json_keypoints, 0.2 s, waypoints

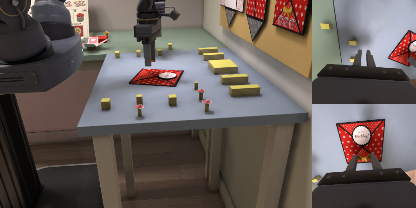R 419 -48 59, 0 -1 -100, -30 -95 0, 40. L 463 178 102, 0 0 -100, 0 -100 0, 14. Camera 399 -920 313, 3 90 -43, 100 -6 -4
{"right": {"points": [418.9, -47.9, 179.4, 428.0, -19.9, 59.2, 409.9, -77.1, 59.5]}, "left": {"points": [463.3, 177.7, 222.3, 463.0, 160.6, 102.3, 462.9, 194.5, 102.3]}}

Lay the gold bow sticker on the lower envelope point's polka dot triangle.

{"right": {"points": [414.8, -43.5, 167.0, 423.8, -15.5, 46.9, 405.2, -72.2, 47.1]}, "left": {"points": [463.8, 177.4, 222.1, 463.5, 160.4, 102.1, 463.4, 194.3, 102.1]}}
